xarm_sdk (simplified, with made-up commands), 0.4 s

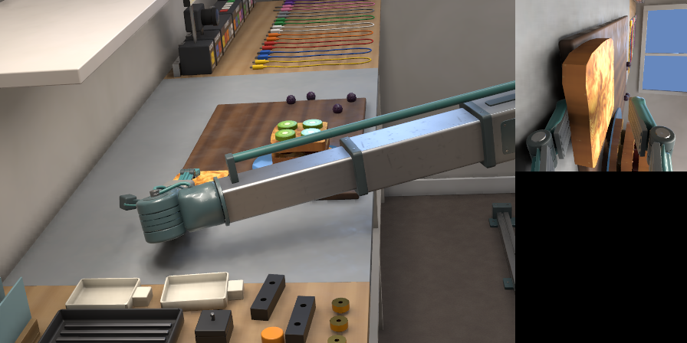R 857 79 889, 1 -97 -23, 0 -23 97, 50. Base. Camera 446 1508 1538, 18 -90 -39, -98 -15 -10
arm.set_servo_cartesian([857.1, 79.2, 888.9, 103.2, -0.2, 0.8])
arm.set_gripper_position(441)
base.move(0.0, 0.0, 0.0)

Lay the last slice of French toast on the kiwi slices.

arm.set_servo_cartesian([857.0, 77.5, 888.9, 103.2, -0.2, 0.8])
arm.set_gripper_position(122)
base.move(0.0, -0.2, 0.0)
